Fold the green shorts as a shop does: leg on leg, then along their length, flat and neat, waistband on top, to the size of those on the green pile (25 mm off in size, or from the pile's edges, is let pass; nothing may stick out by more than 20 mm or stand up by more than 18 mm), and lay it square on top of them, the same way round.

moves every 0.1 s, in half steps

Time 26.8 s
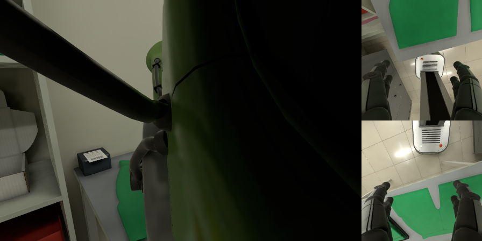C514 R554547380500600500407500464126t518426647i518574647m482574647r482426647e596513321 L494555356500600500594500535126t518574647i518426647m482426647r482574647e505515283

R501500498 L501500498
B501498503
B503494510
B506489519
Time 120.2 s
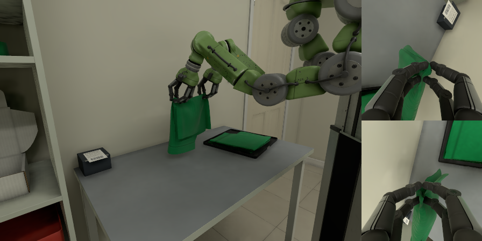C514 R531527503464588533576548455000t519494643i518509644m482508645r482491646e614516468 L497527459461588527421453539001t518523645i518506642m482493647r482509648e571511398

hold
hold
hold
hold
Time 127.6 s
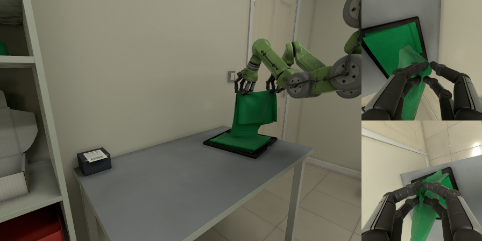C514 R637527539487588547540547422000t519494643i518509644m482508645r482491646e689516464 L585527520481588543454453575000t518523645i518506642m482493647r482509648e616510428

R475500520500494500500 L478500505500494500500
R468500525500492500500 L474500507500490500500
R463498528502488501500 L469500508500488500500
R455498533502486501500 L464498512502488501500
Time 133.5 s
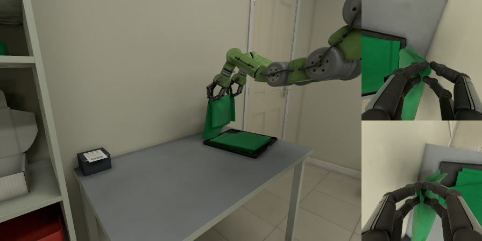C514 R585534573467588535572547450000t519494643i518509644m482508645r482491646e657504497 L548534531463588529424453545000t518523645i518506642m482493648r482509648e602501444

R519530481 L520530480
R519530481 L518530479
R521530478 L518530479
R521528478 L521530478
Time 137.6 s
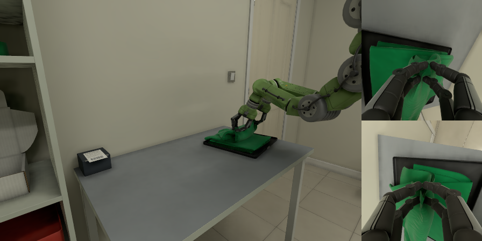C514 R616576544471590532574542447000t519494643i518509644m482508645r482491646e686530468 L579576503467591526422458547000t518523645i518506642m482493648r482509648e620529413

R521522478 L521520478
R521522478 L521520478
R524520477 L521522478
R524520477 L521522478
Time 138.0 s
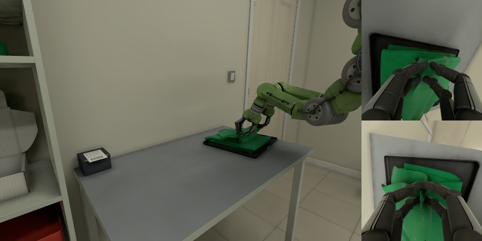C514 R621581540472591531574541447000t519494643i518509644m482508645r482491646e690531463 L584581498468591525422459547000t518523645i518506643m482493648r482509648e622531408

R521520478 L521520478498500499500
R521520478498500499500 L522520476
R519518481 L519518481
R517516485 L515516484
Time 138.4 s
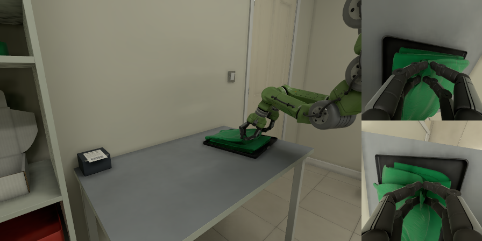C514 R625585536472591530575540447000t519494643i518509644m482508645r482491646e694532459 L588585494468591525422460547000t518523645i518506643m482493648r482509648e624533403

R513510487 L513510487
R509506489 L509506489
R506502494 L505504492
hold
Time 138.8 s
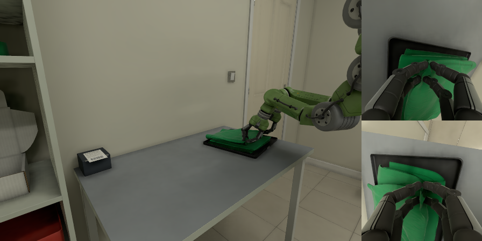C514 R627587533472591530575540447000t519493643i518509644m482508645r482491646e696533457 L590587492468591525422460547001t518523645i518506643m482493648r482509648e625534401

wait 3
L501498498
hold
R503500495 L502500497
R506502494 L504502493
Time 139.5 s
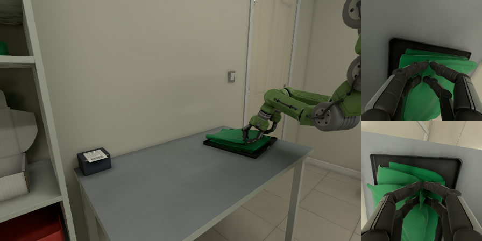C514 R627587533472591530575540447000t519493643i518509644m482508645r482491646e696533456 L590587492468592525422460547001t518523645i518506643m482493648r482509648e625534401

R507504493 L508504491501498498500
R511506490 L511506490
R514508485 L513508487
R515508484 L514508485
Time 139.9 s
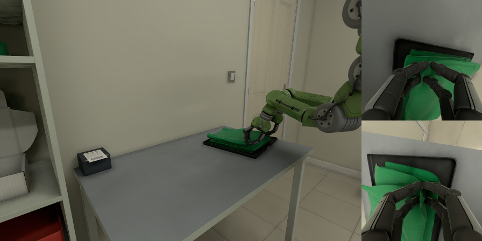C514 R630589531472591530574541447000t519493643i518509644m482508645r482491646e698533454 L593589490469592525421460547001t518523645i518506643m482493648r482509648e626534399

R517508485 L517508485
R517508485 L516508486
R514508485 L513508487
R513508487 L511506486
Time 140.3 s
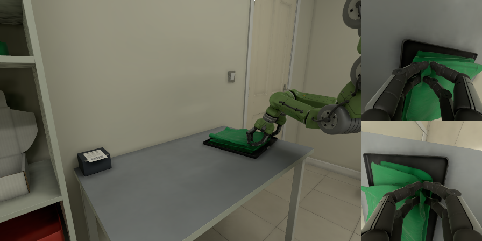C514 R632590529472591531574541447000t519493643i518509644m482508645r482491646e700533451 L595590488468592525421460547001t518523645i518506643m482493648r482509648e626535396

R511506490 L509504489
R509504494 L507504493
hold
R505504496
hold
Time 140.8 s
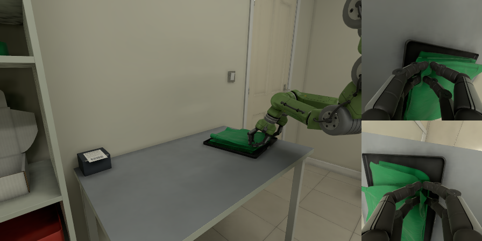C514 R633591528472591531574541447000t519493643i518509644m482508645r482491646e701533450 L597591487468591525421460547001t518523645i518506643m482493648r482509648e627535395

L502500497
hold
R501498498500500500500 L501498498500500500500
hold
L501500498
hold
R501498498 L501498498
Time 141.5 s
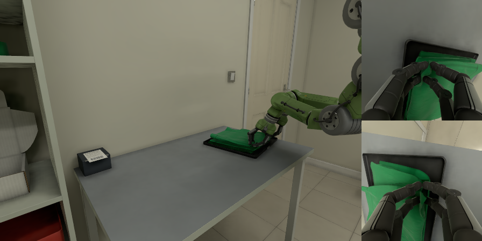C514 R633590528471591531574541447000t519493643i518509644m482508645r482491646e702533450 L597591487468591525421460547001t518523645i518506643m482493648r482509648e627535394

hold
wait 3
R501502498t500513493i500478488m500472484r500528483 L501502498t501482493i500520485m500534478r500464477
R504506498t500496500i500497498m500494496r500507495 L500504496t501494498i500496498m500510492r500488491
R504506498501498498500t500478503i500518502m500518501r500482500 Lt501507501i500468504m500482499r500516498
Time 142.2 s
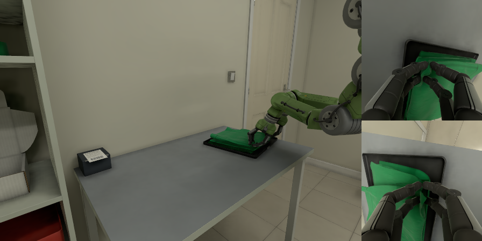C514 R633590528471591531574541447000t519493643i518509644m482508645r482491646e702533450 L597591487468591525421460547001t518523645i518506643m482493648r482509648e627535394

Rt500474503i500525503m500526501r500475501 Lt501511502i500466504m500473500r500525499
Rt500477502i500525503m500529501r500472501 Lt500514502i500462502m500470500r500529500
Rt500490501m500515501r500477501 Lt500507501i500480500m500483500r500524499
Ri500505500m500504500r500485500 Lt500502500i500492500m500495500r500515499
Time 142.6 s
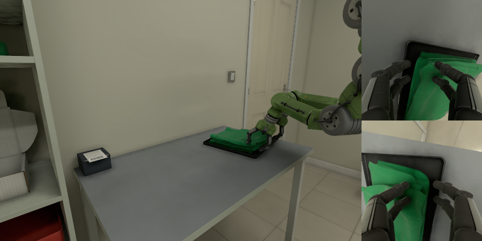C514 R634591528472591531575541448048t519467646i518531646m482533646r482468646e702533450 L597591486468592525421460547049t519534647i518469646m482467647r482532646e627535394

Rr500498500 Lt500499500
R501498498r500505500 L501498498t500497500i500505500m500505500r500495501
L502498497t500493499i500511498m500511498r500484499
R502498497498500499500 L502498497498500499500t500489497i500517496m500517496r500478497
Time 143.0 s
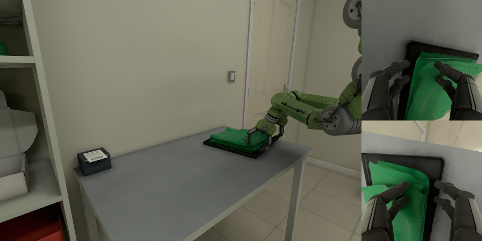C514 R634591528472591531575541448052t519466647i518534646m482534646r482464646e702533450 L597591486468592525421460547047t519532646i518470646m482469646r482535646e627535394

R505498496r500502500 L505498496t500491498i500513497m500512497r500484498
R506498494 L506498494i500506500m500506500r500492500
R506498494 L506498494499500502500t500498501i500500501m500500501r500499501
R507496493498500499500 L507496493497500501500i500498502m500498502
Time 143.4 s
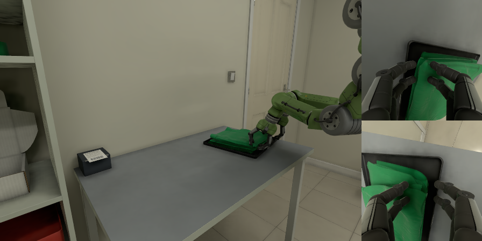C514 R635591527472591530575540447052t519466647i518534646m482534646r482465646e702533449 L598591486469592524421461547027t519524645i518481644m482480644r482521644e627535394

R508494491 L508494491r500502501
R511492490499500497500 L509492489499500497500t500499501m500498501
R512488489499500497500 L513488487499500497500i500499501r500502501
R511486486498500496500 L513484487497500498500t500508501i500490501m500491501r500509501
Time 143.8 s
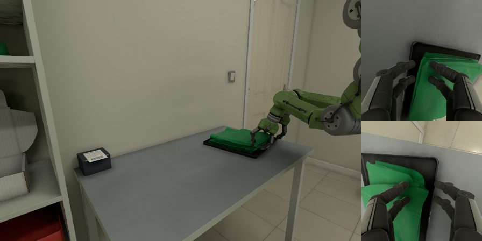C514 R637590525474592529576538447052t519466647i518534646m482534646r482466646e703532448 L600589484470593523420462547029t519524646i518479646m482478646r482522646e627535393

R509482489497500498500 L511482490497500498500t500513500i500487501m500488501r500512501
R507478493497500498500 L507478493498500496500t500511500
R506474494496500495500 L506476494496500495500t500504500m500494500
R503470495496500495500 L503472495496500495500r500502500
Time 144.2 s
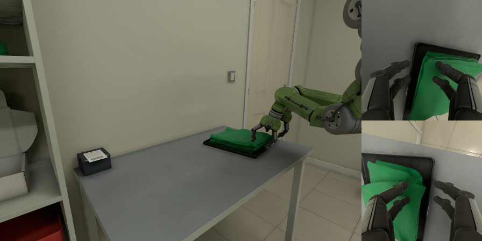C514 R639585523476593526577535446052t519466647i518534646m482534646r482466646e703531448 L602585482472594520420466549052t519535646i518467647m482467647r482533646e627534393

R502468497496500495500 L501468498496500495500
R499466502496500495500 L498466499496500495500
R494464506496500495500 L495464504496500495500
R489464510496500495500 L489464510495500497500
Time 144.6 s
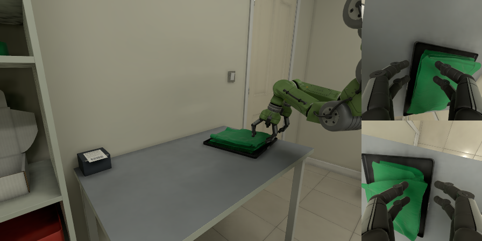C514 R638578524480595524578530445052t519466647i518534646m482534646r482466646e701530451 L601577482476595518418470550052t519534647i518466647m482466647r482534646e627532396

R481464514494500494500 L481464514493500496500
R479466518494500494500 L479466518494500494500
R479468518 L479468518
R482474513498500496500 L483474515498500499500
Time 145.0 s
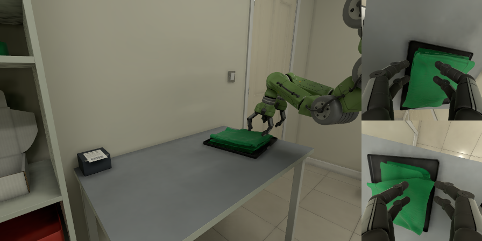C514 R634571528483596521579526444052t519466647i518534646m482534646r482466646e694527458 L597570486479597515418475551052t519534647i518466647m482466647r482534646e624528403

R487480509 L487482509497500498500
R492488505 L492488505
R497494501
hold
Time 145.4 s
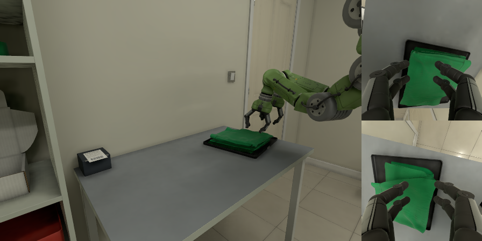C514 R632568529484597520579524444052t519466647i518534646m482534646r482466646e692526461 L595568488480597513417476551052t519534647i518466647m482466647r482534646e623527407

hold
hold
hold
R501502498
R501510498e499510502 L501510498e500512500
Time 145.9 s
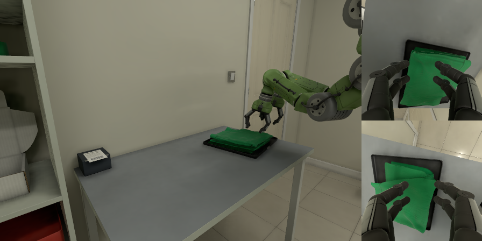C514 R632569529484597520579524444052t519466647i518534646m482534646r482466646e692526461 L595568488480597513417476551052t519534647i518466647m482466647r482534646e623527407

R501526498e499526502 L501526498e500528500
R502540497e500538500 L501540498e500538500
R501542498e500540500 L499542497e501540498
R501536498e499538502 L499538497e500540500
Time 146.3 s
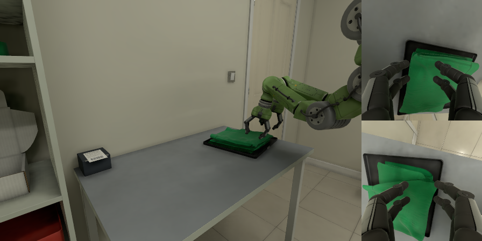C514 R632576529484597520579524444052t519466647i518534646m482534646r482466646e692534461 L595576488480597513417476551052t519534647i518466647m482466647r482534646e623534407

R501524498e498530503 L501524498e499530502
hold
R499498497
hold
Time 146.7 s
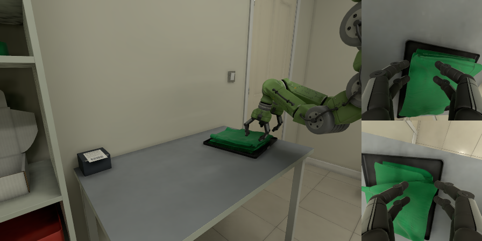C514 R632579529484597520579524444052t519466647i518534646m482534646r482466646e692537461 L595579488480597513417476551052t519534647i518466647m482466647r482534646e623538407

hold
hold
R493498503t500505499i500496500m500496500r500504500 L492498505t500496500i500504500m500504500r500496500
R484496506499500502500m500495500 L485496512503500499500t500495500i500505500m500505500r500495500
R474496512t500505499i500496500r500505500 L477496518t500495500i500505500m500505500r500495500
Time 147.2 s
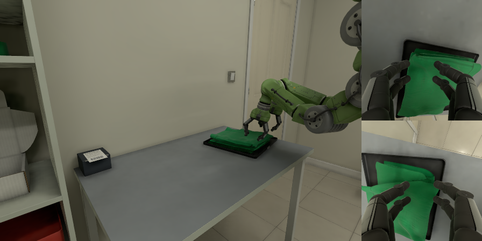C514 R631579530484597520579524444048t519468647i518533646m482533646r482467646e691537462 L594579489480597513417476551049t519532647i518468647m482468647r482532647e623538408

R465494518498502503500t500504500i500495500m500495500r500505500 L469494526502502501500t500495500i500505500m500505500r500495500
R455494521498502503500t500504500m500495500 L463494531502504501500t500495500i500505500m500505500r500495500
R449494524498502503500t500504500i500496500r500504500 L457494537504504500500t500495500i500505500m500505500r500495500
R445494527498502503500t500504500i500496500m500495500r500504500 L454496539t500495500i500505500m500505500r500495500
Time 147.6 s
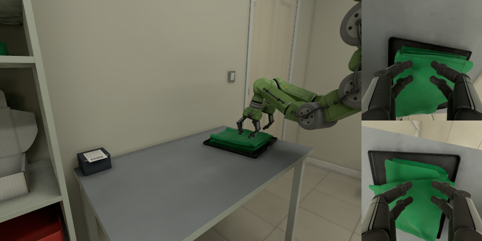C514 R621578535482597518578525442037t519474646i518527646m482526646r482473646e683536469 L586578497480597516418475552035t519525647i518474647m482474647r482526647e619536415

R443494526t500504500i500496500m500496500r500504500 L454496539503502499500t500495500i500505500m500505500r500495500
R444494524501502503500t500504500i500496500m500496500r500504500 L455496540504502500500t500495500i500505500m500505500r500495500
R444496524500502504500t500504500i500496500m500496500r500504500 L454496539t500495500i500505500m500505500r500495500
R446498522t500504500i500496500m500496500r500504500 L455496538t500495500i500505500m500505500r500495500
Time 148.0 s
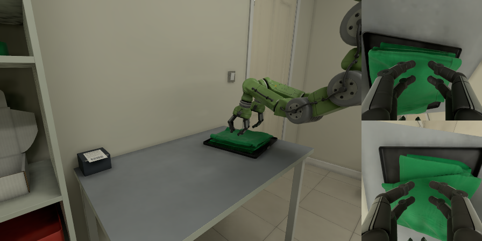C514 R608578541481597517577525441027t519479646i518522646m482522646r482477646e674533477 L575577506481597517419474553023t519519647i518480647m482480647r482520647e614532424

R446498522t500504500i500496500m500496500r500504500 L455498538t500495500i500505500m500505500r500495500
R443498523t500504500i500496500m500496500r500504500 L455500540503500502500t500495500i500505500m500505500r500495500
R442500524503500502500t500504500i500496500m500496500r500504500 L454502539t500495500i500505500m500505500r500495500
R443502523t500504500i500496500m500496500r500504500 L454504539t500495500i500505500m500505500r500495500
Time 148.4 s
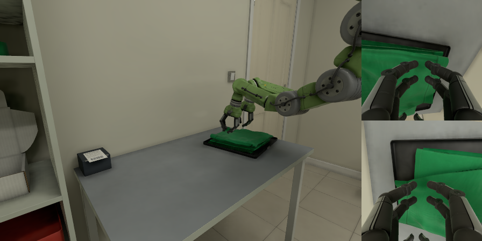C514 R595578547480597517576526441018t519484646i518518646m482517646r482482646e664529485 L565578515480596518419474552011t519513647i518486647m482486647r482514647e607527433

R444504521t500504500i500496500m500496500r500504500 L456504539t500495500i500505500m500505500r500495500
R449506520t500504500i500496500m500496500r500504500 L460506534t500495500i500505500m500505500r500495500
R458508518502500504500t500504500i500496500m500496500r500504500 L466508528502502504500t500495500i500505500m500505500r500495500
R470512514t500504500i500496500m500496500r500504500 L474510522t500496500i500505500m500505500r500495500
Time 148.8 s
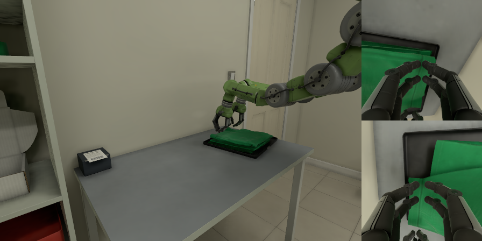C514 R585579551480596518576527441009t519488646i518514646m482513646r482486646e656524490 L556580523480596518419473553000t519507647i518491647m482491647r482509647e601520441

R477512509t500504500i500496500m500496500r500504500 L483512515t500498499i500504499m500504499r500496499
R487510506t500504500i500496500m500495500r500504500 L490510508t500489495i500516493m500515493r500485493
R493508503t500504500i500496500m500495500r500504500 L493508503t500494498i500508497m500507497r500493497
R497504501i500496500m500495500r500504500 L497504501t500496499i500506498m500505498r500495498
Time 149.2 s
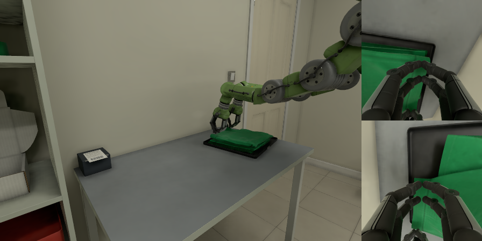C514 R580583554479596518576528441000t519494646i518509646m482508647r482491646e653522492 L552583526479596519420472553000t519505647i518493647m482494646r482506646e599517445

Ri500495500r500504500
Ri500497499m500497499r500503499 Lt500496498i500506497
Rt500510496i500485493m500485493r500515493
R501500498t500505498i500493497m500493497r500507497
R498504499t500504499i500495498m500495498r500505498 L499504497
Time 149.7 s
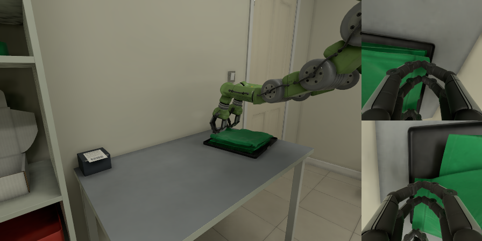C514 R580583554479596518576528441000t519495646i518507647m482505646r482493646e652522492 L552583527479596519420472553000t519505647i518493647m482494647r482506647e599517445

R496508500 L498510499t500497498i500506498r500496498
R496514500 L498514499i500505498m500504498
R496516502 L498514499
R497514501 L501516498
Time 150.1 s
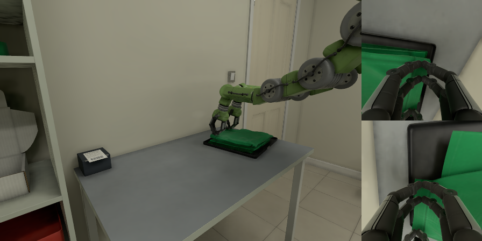C514 R578586555479596518576528441000t519495647i518507647m482505647r482493646e651522493 L552586527479596519420472553000t519505646i518493647m482494646r482506646e599516446

R501516498t500507496i500489495m500489495r500510495 L501514498
R501512498t500517490i500476486m500476486r500524487 L502512497t500488494i500518491m500517491r500483491
R502510497t500525484i500465476m500465476r500535477 L502510497t500479488i500530481m500529482r500471482
Ri500465476m500466476r500534477 Lt500475484i500535475m500534476r500466476
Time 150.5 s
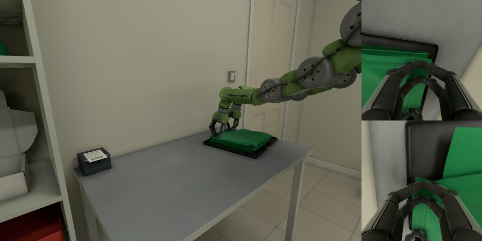C514 R578589555479596518576528441000t519497646i518507646m482504646r482494646e651522494 L552589527479596519420472553000t519504646i518494646m482495646r482505646e598516446

Rm500466476 L500500496i500534476r500467477
Lt500476485m500533477
Li500535476r500467477
hold
R501500498 L502502497
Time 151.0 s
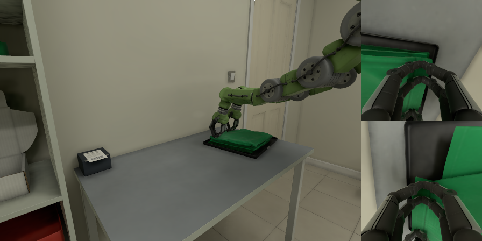C514 R578590555479596518576528441000t519497646i518506646m482504646r482495646e651522494 L552590527479596519420472553000t519504646i518494646m482495645r482505645e598516446

L502504497
L501504498
R502500497 L501504498
L502506497
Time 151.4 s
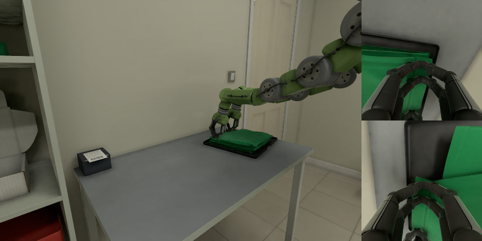C514 R578590555479596518576528441000t519497646i518506646m482504646r482495646e651522494 L551591527479596519420472553000t519504646i518494646m482495645r482505645e598515447

L502506497
R500500500 L500508496
R496500502
R494500506
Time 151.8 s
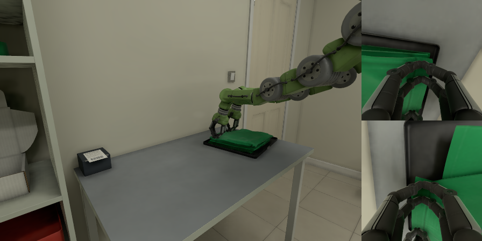C514 R578590555479596518576528441000t519497646i518506646m482504646r482495646e650522494 L552591527478596519420471553000t519504646i518494646m482495645r482505645e598515447

R492500505
R492500505
R492500505
R494500506
